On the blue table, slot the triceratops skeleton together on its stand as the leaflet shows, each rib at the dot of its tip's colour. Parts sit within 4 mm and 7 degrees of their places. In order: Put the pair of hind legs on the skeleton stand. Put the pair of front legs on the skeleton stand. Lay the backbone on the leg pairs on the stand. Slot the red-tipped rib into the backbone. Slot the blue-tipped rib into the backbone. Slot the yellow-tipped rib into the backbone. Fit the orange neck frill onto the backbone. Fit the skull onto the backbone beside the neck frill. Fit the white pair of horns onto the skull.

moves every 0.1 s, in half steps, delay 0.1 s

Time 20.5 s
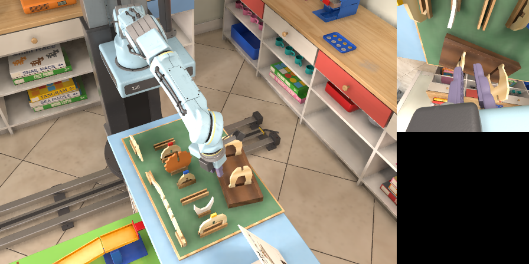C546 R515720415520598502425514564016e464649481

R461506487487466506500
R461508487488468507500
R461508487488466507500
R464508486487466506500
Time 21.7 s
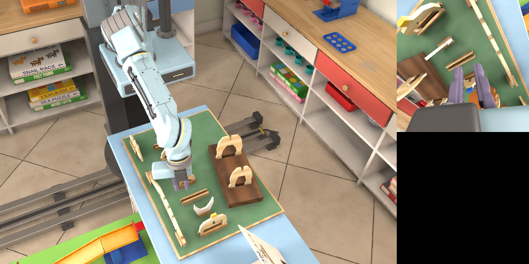C546 R491725406512598484401510491016e449644480

R464506486487466506500
R465508487488468507500
R468510487490472505500
R473514490491476503500
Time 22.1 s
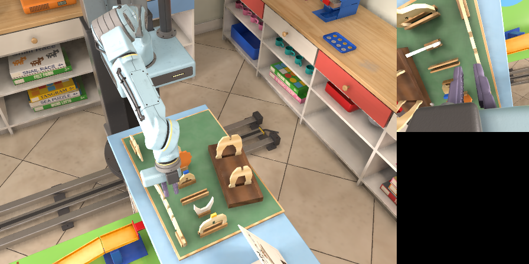C546 R483727403512597477407503463016e441644480

R483516494493484503500e477508495
R492510497
R497504501500498500500
R500500500
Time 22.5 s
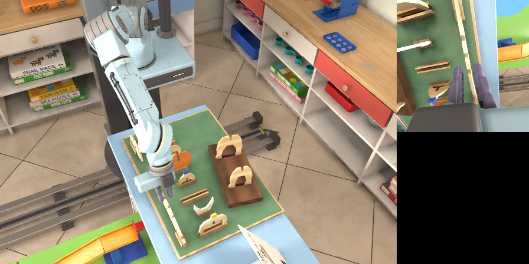C546 R480729402513596475410501457016e438645479

hold
R500504500
R499518497
R500534493
R500544493
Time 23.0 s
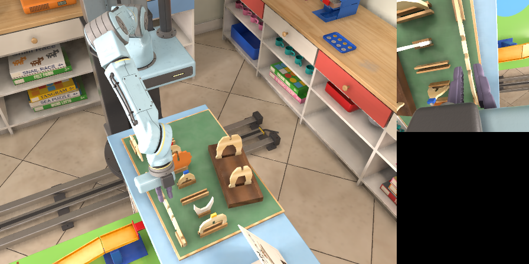C546 R480731402513596476410501456016e438646479

R499544497
R498542499497500501500
R497536498
R498518499
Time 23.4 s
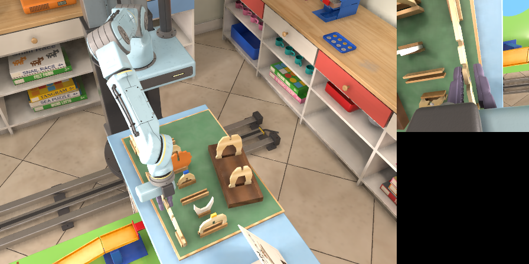C546 R480740401513596475410501456016e439651476

hold
hold
R500500500500500500484
hold
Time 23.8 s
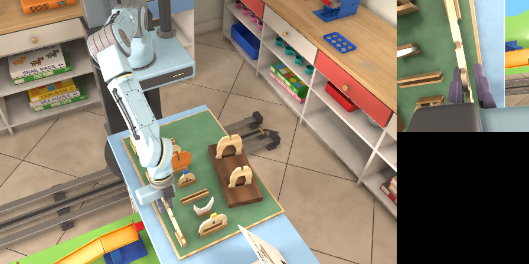C546 R480743401513596475410500456016e439653476

hold
hold
hold
hold
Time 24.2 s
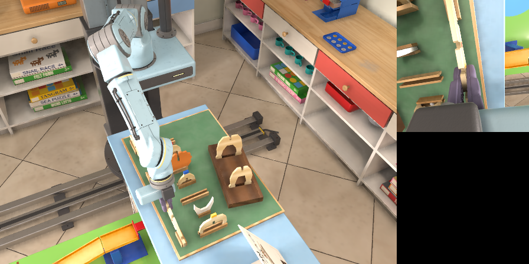C546 R480743401513596475410500456006e439653476

hold
hold
R500482500
R500462500
R499442502
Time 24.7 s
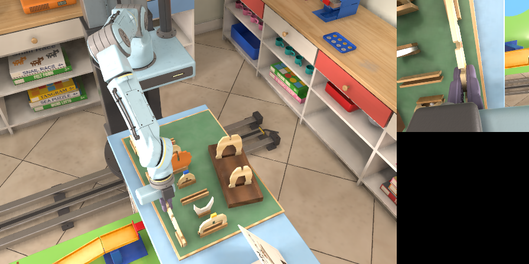C546 R480742401513596475410500456005e439652476

R503434502500502500500
R517422514
R536418525498504499500
R554430542497506498500
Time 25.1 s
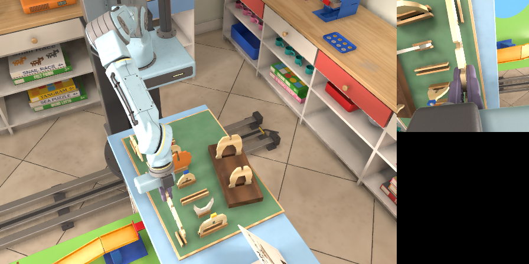C546 R481727402513596474410500457005e439643480

R569454552497508498500e535448534
R579472558496510500500e545456534
R581482562496510500500
R580488564497510498500
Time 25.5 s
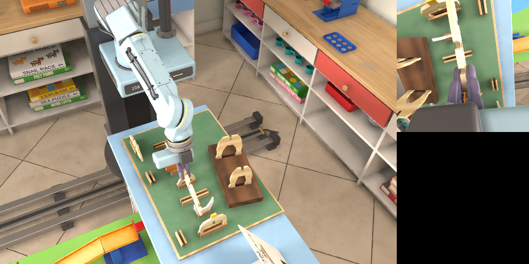C546 R495716412512595471407500463005e447631488

R581492562497510498500
R581492562496508500500
R581490562496508500500
R578490560496510500500
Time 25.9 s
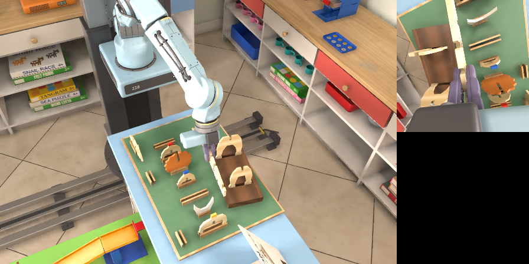C546 R513714426511594467405500469005e460625496

R576494556496510500500
R557502544497506498500
R537508528497504498500
R516508512
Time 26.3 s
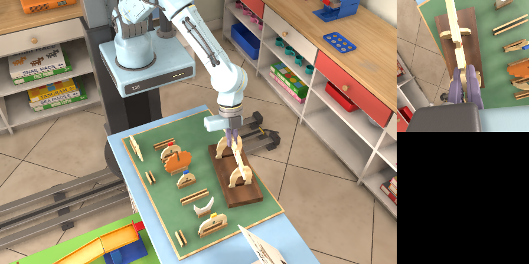C546 R528713438510592463403500476005e473622504

hold
R500500500
hold
R500502500
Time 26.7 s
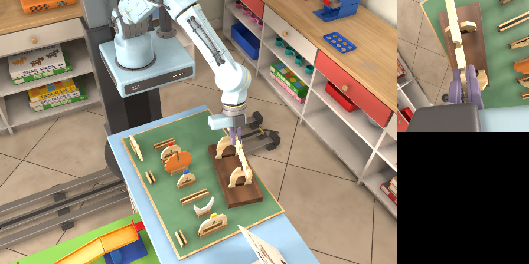C546 R530714440510592462403501477005e475622505

R501510498
R501520498
R501522498
R498522499e498510489
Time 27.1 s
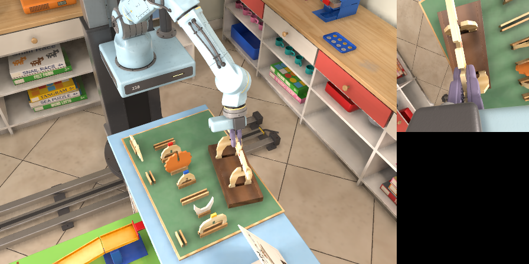C546 R531717439510592462403501477005e476623504

R498526499e499512487
R498530499501500498500e505512492
R502530501e510512495
R501526503e508512495
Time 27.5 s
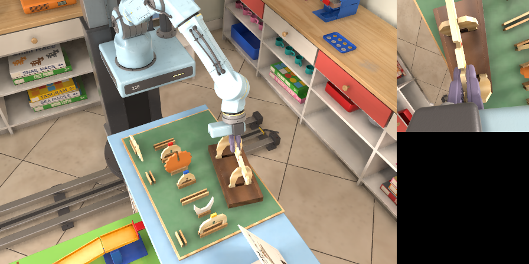C546 R531722439510592463403501477005e476625502

R499516502
hold
hold
R500502500500500500510
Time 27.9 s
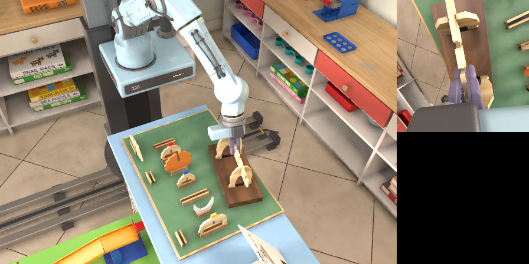C546 R531725439510592463403501477005e478627501

R500502500500500500507
hold
hold
hold
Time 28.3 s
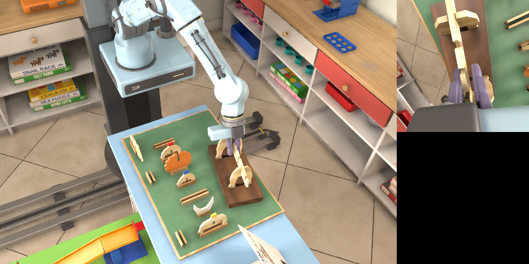C546 R531725439510592463403501477013e478627501

hold
R503498499
R504492500
R503474502
R499456502500500500512
R486446503500498500500
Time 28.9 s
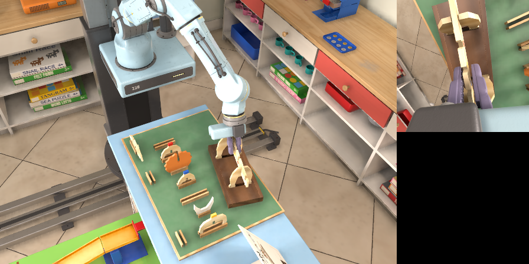C546 R531723440510592463403501476013e477626502

R471452508500496500500
R443476518502492501500
R413504528503490502500
R398522532503488502500
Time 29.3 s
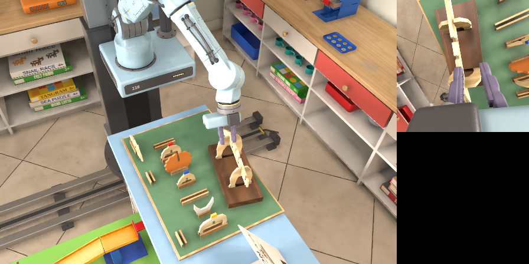C546 R525714442511592463404501473025e470619505

R400524533503488502500
R402524534503488502500
R400524533504488500500
R404522531504488500500
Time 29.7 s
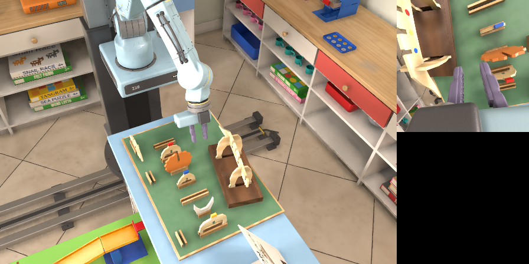C546 R503719449513593466406500465025e458612508

R412522529503488502500
R435524523502492501500
R457524515502496501500
R480516506
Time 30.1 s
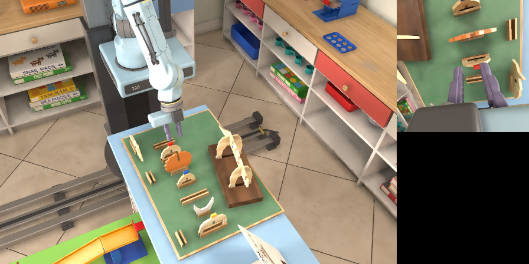C546 R484723455515594469410501457025e448609509

hold
R500500500500500500500
hold
R500504500
R499518497
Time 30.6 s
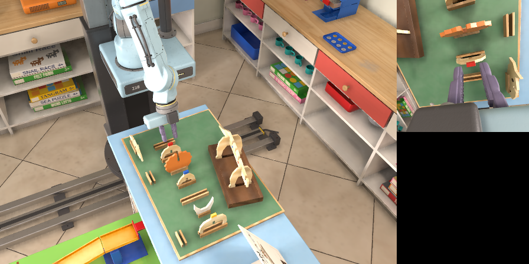C546 R482726456515594470410501457025e448610508

R498534496
R498538496
R497534498
R497520498
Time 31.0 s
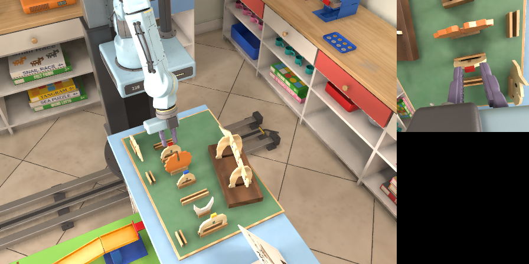C546 R481732455515594470410501457025e452613505

hold
hold
R500498500500500500475
hold
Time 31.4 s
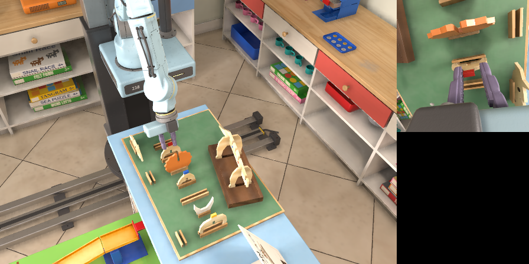C546 R481734455515594470410501457025e454614504

R500500500
hold
hold
hold
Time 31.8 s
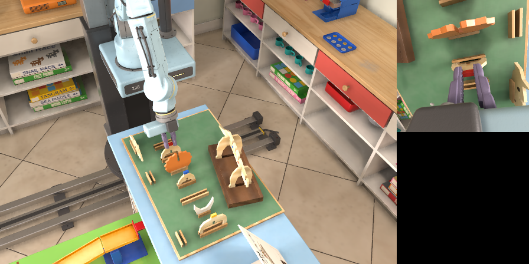C546 R481734455515594470410501457016e454614504

hold
hold
R500482500
R502462501
R503444499
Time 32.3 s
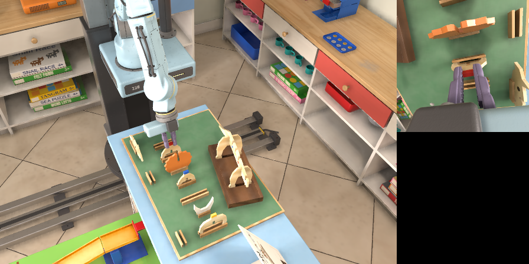C546 R481733455515594470410501457015e453613505

R512436493e447476520
R530428483500504500500e460482517
R548424476500506500500
R567432469500506500500
